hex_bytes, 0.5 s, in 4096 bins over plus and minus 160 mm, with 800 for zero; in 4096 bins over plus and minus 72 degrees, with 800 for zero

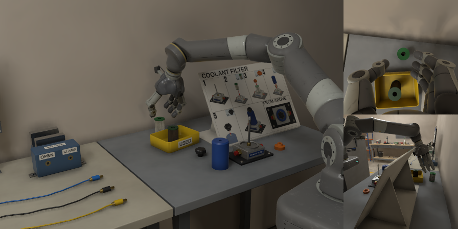R -52 495 1548, -26 89 37, 82 0 57, 60, tips 0 -43 176, 30 40 178, 0 41 178, -30 40 178. Camera 607, -1 31 95, 100 3 0

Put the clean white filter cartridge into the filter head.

94E83F87A7FB8008039AB800800800800800800800800800800800800
